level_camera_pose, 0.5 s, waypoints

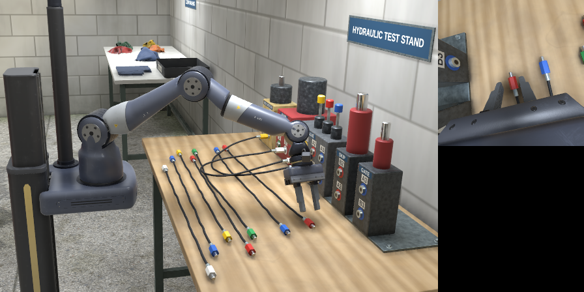R 278 634 1412, 16 87 -47, -94 0 -33, 36. Base. Camera 694, 1 30 95, 100 -2 0
R570659603516587453406500467036 B500500500

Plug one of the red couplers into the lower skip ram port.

R569669603517586453406501467033
